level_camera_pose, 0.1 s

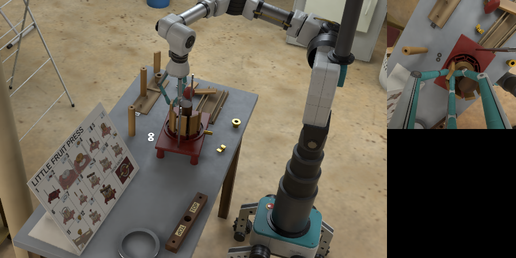R 7 1199 1511, -6 100 2, 98 7 -19, 5, tips 0 -13 199, 5 5 198, -4 5 198. Base. Camera 1378, 5 66 75, 100 -7 0
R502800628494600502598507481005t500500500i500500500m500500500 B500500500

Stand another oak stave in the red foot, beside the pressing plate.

R502802628494600503598507481000t500510497i491493496m509492495
